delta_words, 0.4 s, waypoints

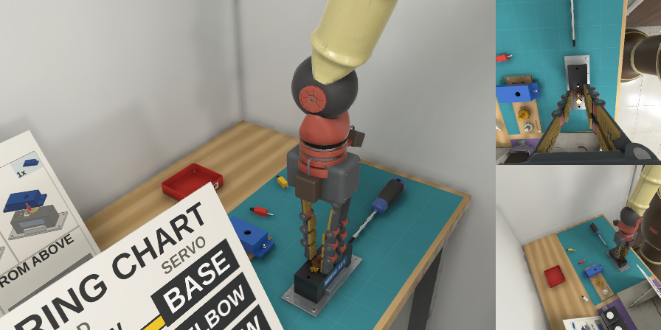R 84 542 574, 1 100 0, 78 -1 -62, 25. Camera 613, -3 55 84, 100 5 0

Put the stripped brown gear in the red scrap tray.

R right 0 close 25
